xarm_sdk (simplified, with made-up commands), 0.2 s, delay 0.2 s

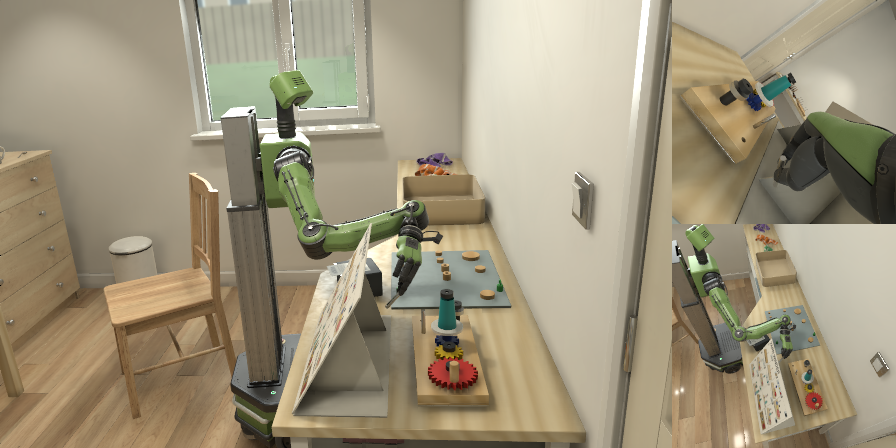R 354 -670 94, -41 -29 -86, 3 -95 31, 0, tips 15 36 124, 16 56 125, 6 45 63, -10 43 56. Base. Camera 197 -1994 737, 0 95 -32, 100 -2 -6
arm.set_servo_cartesian([353.9, -669.8, 93.8, 160.4, 23.4, -6.3])
arm.set_gripper_position(0)
arm.move_thumb(14.5, 36.4, 124.2)
arm.move_index(16.2, 56.1, 125.4)
arm.move_middle(6.3, 44.9, 62.9)
arm.move_ring(-9.9, 43.3, 55.6)
base.move(0.0, 0.0, 0.0)

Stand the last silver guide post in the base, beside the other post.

arm.set_servo_cartesian([364.8, -685.8, 103.3, 161.6, 9.7, -17.6])
arm.move_thumb(16.5, 47.4, 121.2)
arm.move_index(18.0, 45.3, 121.5)
arm.move_middle(6.3, 45.0, 63.0)
arm.move_ring(-9.9, 43.4, 55.6)
